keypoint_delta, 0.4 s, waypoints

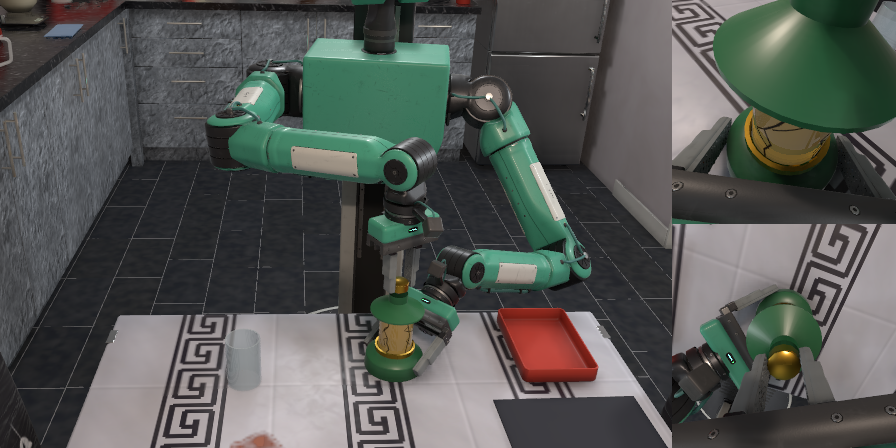R 121 610 1024, 0 100 0, -85 0 -53, 31. L 122 758 1024, -60 49 -63, -72 0 69, 101. Base. Camera 779, 1 44 90, 100 -2 0

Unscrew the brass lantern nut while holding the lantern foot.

R501500500507501507489500495 L500500500507500493493500507 B500500500
